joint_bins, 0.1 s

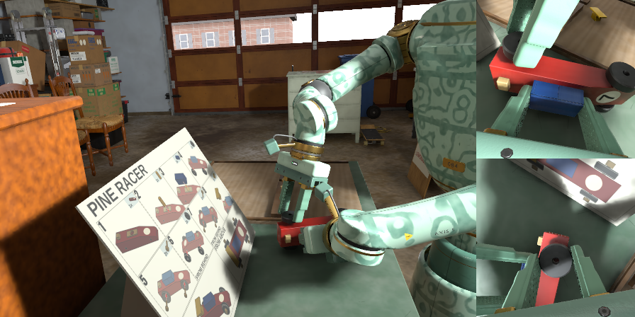R joints 75 12 -75 79 79 -99 -100, 590 -28 824, 31 4 -95, 22 -97 3, 36. L joints 65 16 -67 45 146 -83 106, 554 22 781, -20 -85 -48, -97 23 0, 54. Torso joints 270. Base. Camera 939 604 1175, -34 -89 -30, -93 37 -6

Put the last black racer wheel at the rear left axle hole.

127 127 128 125 126 130 126 61 128 128 128 127 128 127 128 103 128 128 128 128
